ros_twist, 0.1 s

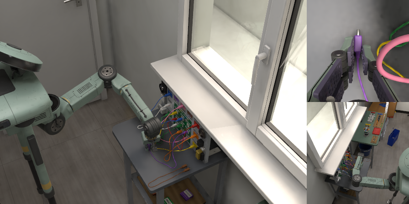R 640 -201 784, 9 33 -94, 96 -29 -1, 11. Base. Camera -63 -1390 2361, 39 63 -68, 84 -54 -1

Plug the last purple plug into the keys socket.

twist: {linear: {x: -0.064, y: -0.015, z: 0.130}, angular: {x: 0.00, y: -0.05, z: -0.52}}
gripper: {position: 0.000}
cmd_vel: {linear: {x: 0.000, y: 0.000}, angular: {z: 0.00}}
